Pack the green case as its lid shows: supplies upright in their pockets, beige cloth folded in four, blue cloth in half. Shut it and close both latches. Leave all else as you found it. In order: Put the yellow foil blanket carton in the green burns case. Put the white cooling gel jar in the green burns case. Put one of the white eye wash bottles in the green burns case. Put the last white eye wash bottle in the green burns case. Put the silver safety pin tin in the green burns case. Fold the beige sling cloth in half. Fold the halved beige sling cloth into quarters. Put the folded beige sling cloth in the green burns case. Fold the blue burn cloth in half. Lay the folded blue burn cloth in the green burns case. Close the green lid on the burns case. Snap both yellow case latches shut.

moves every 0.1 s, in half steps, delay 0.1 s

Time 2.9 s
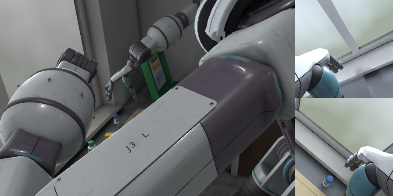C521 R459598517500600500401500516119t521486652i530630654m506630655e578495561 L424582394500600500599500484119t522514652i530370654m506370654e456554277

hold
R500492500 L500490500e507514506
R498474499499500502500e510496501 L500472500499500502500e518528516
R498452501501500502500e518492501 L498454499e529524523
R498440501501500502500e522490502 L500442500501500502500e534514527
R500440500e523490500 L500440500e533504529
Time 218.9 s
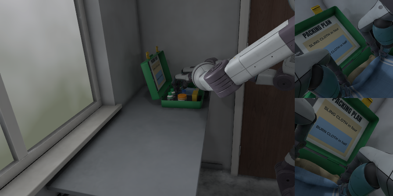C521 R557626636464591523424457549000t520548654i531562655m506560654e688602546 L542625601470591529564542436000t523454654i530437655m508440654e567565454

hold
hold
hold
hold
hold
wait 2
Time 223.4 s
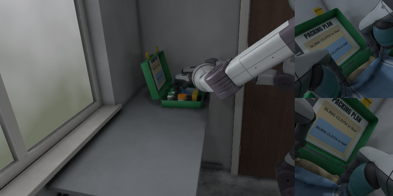C521 R557626636463590524424456548000t521548654i533562655m506561654e689602546 L542625601469589534563545437000t523453654i531437655m508440654e567566452

R491496495505498510500t500470501i495533501m500534502 L501496511513504504500t499529500i499469499m499464502
R486498492505500510500t500470501i497524499m501523500 L500494521513504504500t500528501i499473499m500477500
R479498492504500509500t500486500i498512499m500511499 L497496524513504504500t500512499m500491499
R474498495504498507500t500496500 L495496526513504504500t500503500i499496500m500498500
R473496498506498508500t500501500i500502500m500501500 L489498524513504504500
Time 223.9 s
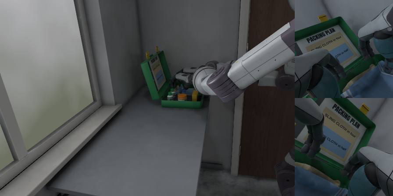C521 R554625635455585528428447545055t521519653i530594654m506596655e690603544 L542623606469583545559555441056t521480653i530404654m506404654e570569452

R475496501505498510500 L485498523514504502500e511502512
R476496503505498510500 L482498518514504502500e510502509
R476496505506500508500 L481498513513502504500e510504507
R475498507 L480500511510502503500
R474500509 L478500510
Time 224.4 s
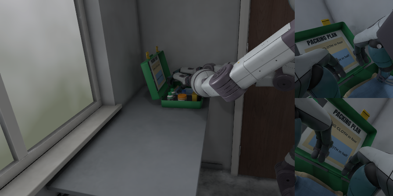C521 R547624635448579532432439541056t521520653i530596654m506597655e687603545 L538622612468576556556563446057t521481653i529403655m506404655e573570455

R472498511 L476498510
R474504509 L478500510
R474502509 L478500510
R476500510 L476500510
R479500508 L481500507
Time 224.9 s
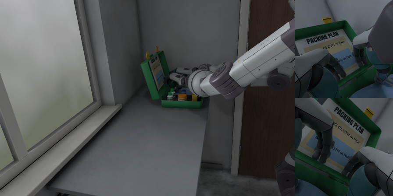C521 R540624638448579532432439541056t521520653i530596654m506597655e680602547 L532621615468575558555564447057t521481653i529403655m506404655e574568458

R486500506 L486498506
R493490504 L493488504
R498474501 L498476499
R505458497 L504460493e476486483
R510452495 L507454490e471484479
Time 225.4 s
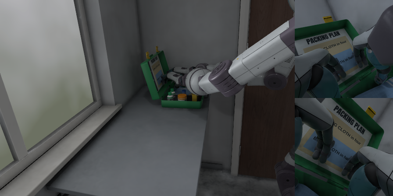C521 R536623639448579532432439541056t521520653i530596654m506597655e676601549 L528620616468575558555564447057t521481653i529403655m506404655e573567460

R507466496 L504468493e479490486
L504492499
L501502502
hold
R500498500
